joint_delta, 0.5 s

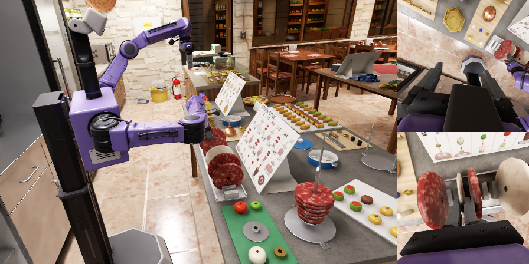R joints 88 21 87 92 36 103 55, 555 -34 122, 33 -9 -94, -25 -97 0, 13. L joints 145 11 8 44 32 -127 43, 577 318 457, 0 0 -100, 0 -100 0, 94. Torso joints 695. Base. Camera 85 -1065 693, 33 85 -42, 92 -39 -6

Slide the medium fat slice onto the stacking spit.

R494499498495498493501487 L499500500499500499500500 B500500500
